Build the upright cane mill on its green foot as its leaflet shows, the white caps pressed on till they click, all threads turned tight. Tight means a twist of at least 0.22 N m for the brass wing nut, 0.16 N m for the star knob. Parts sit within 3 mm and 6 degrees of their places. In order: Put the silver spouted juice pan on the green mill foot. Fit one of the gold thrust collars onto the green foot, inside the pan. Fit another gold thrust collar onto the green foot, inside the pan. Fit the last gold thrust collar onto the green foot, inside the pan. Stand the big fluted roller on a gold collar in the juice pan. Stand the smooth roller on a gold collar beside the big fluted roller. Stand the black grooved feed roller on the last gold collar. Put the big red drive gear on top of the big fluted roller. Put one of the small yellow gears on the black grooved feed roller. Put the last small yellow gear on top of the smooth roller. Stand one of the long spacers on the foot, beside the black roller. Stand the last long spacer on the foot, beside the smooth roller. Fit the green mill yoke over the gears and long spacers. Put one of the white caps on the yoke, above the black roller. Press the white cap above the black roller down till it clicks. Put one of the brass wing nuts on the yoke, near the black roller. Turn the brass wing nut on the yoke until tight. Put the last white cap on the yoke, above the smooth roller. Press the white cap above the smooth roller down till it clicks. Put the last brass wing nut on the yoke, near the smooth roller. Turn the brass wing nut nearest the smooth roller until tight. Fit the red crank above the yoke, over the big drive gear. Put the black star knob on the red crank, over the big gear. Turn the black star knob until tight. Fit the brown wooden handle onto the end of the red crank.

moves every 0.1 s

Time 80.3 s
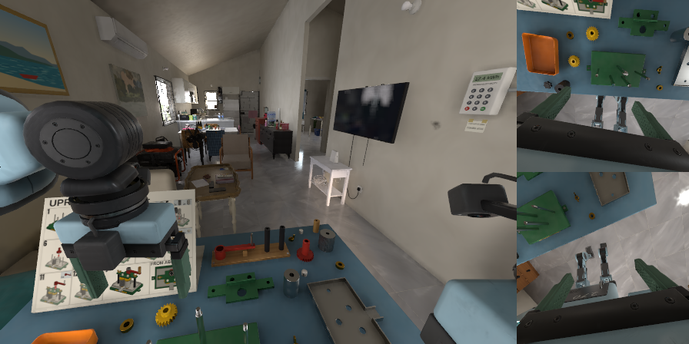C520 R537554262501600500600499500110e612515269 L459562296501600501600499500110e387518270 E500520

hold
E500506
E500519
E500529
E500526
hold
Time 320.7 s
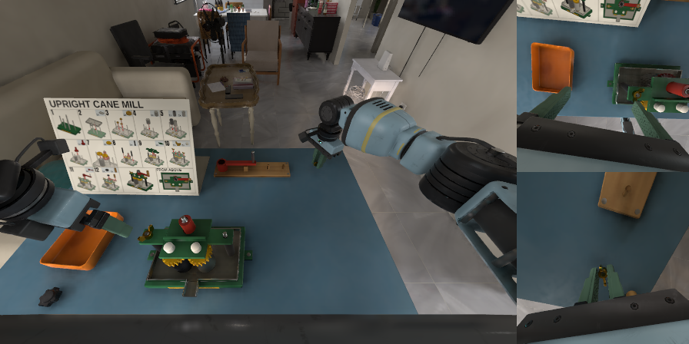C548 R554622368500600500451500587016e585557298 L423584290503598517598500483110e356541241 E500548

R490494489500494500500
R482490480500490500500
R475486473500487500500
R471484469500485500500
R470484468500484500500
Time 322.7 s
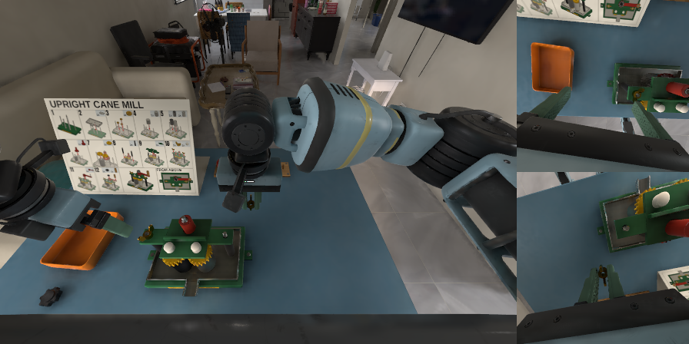C548 R494590304500600501400500496016e571544302 L423584290503598517598500483110e356541241 E500548

R471484468500484500500
R475489473500487500500
R481495479499490500500
R489499488499494500500
R495502495500497500500
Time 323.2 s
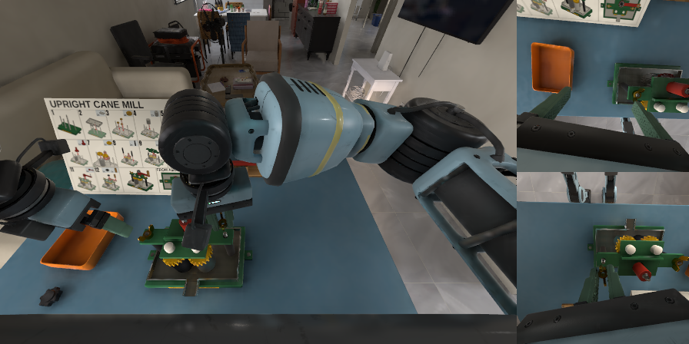C548 R482585291500600500403500475016e558541302 L423584290503598517598500483110e356541241 E500548

R498503499
hold
R500500500
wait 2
R501501500
R501503500
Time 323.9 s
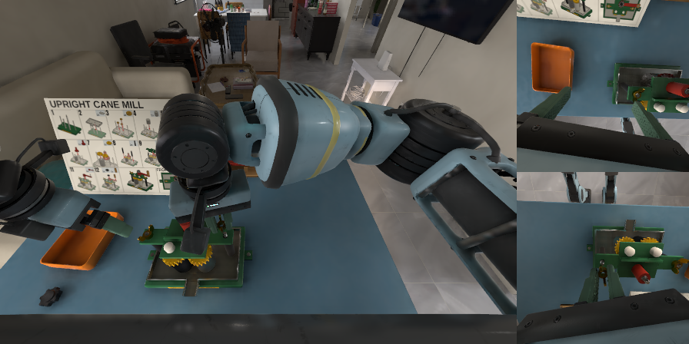C548 R482586291500600500403500474016e558542302 L423584290503598517598500483110e356541241 E500548

R501505499
R501505499
R500505500
R500505500
R500505500
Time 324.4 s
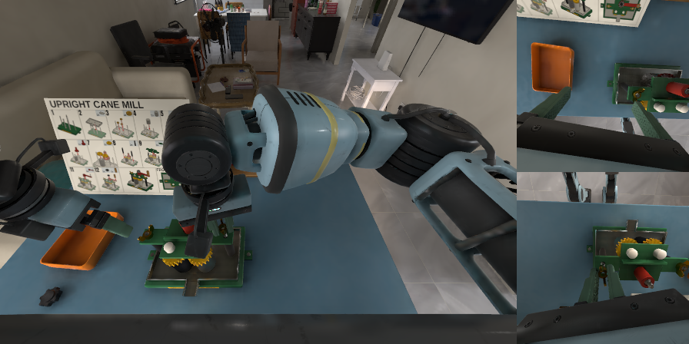C548 R482589290500600500403500474016e558543302 L423584290503598517598500483110e356541241 E500548

R500505500
R500506500
R500506500
R500505500
R500504500
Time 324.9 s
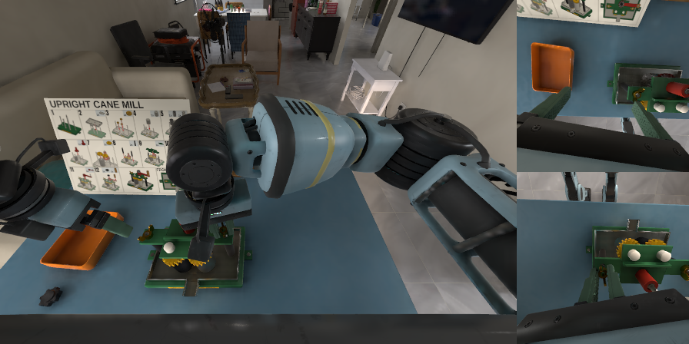C548 R482592291500600500403500474016e558545302 L423584290503598517598500483110e356541241 E500548

R500503500
R500503500e500498500
R500503500
R500504500
R500505500
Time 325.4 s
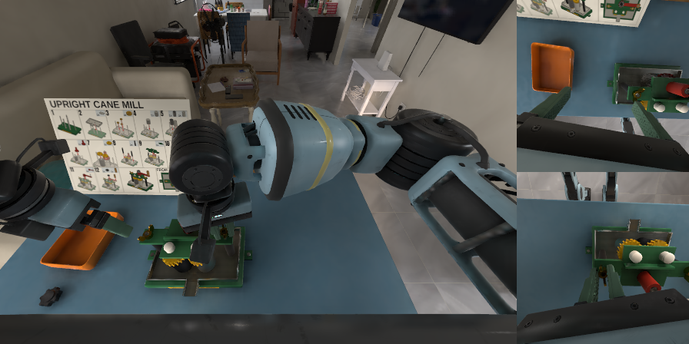C548 R482594290500600500404500474016e558545302 L423584290503598517598500483110e356541241 E500548

R500505500
R500505500
R500505500
R500500500
hold
hold
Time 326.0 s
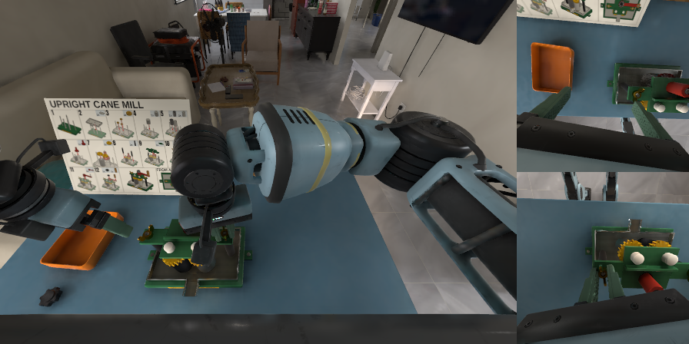C548 R482595290500600500403500474016e558546302 L423584290503598517598500483110e356541241 E500548

hold
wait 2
R499500501500519501500
R499500500500539501500
R500501500500546500500
R500501500500543500510
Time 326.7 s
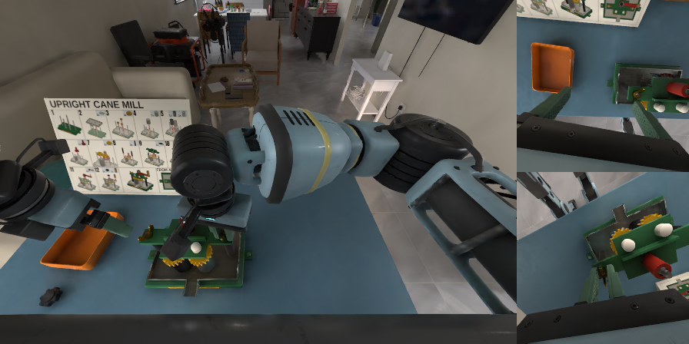C548 R482595290500600501404500527016e558547302 L423584290503598517598500483110e356541241 E500548

R500501500500528500507
hold
hold
R500499500500500500515
R500494499
